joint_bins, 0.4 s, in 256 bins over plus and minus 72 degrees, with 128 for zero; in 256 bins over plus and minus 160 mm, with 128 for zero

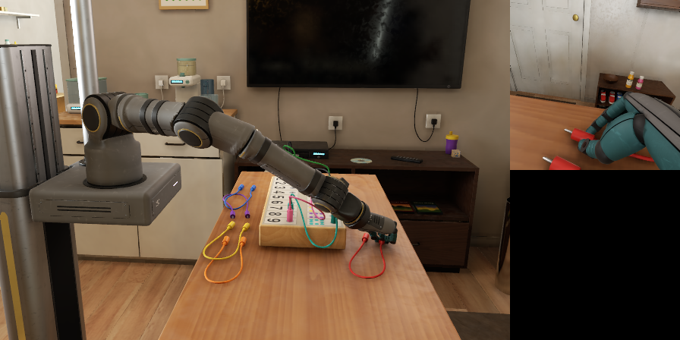R joints 29 83 39 53 15 15 -21, 706 -4 11, 15 60 -79, 97 -25 0, 2, tips 14 28 104, 13 48 105, 5 37 60. Torso joints 577. Base. Camera 516 -1069 465, -10 96 -26, 99 11 0

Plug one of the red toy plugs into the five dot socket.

128 128 128 128 128 128 128 2 128 129 128 128 127 128 128 128 126 128 128 128 128
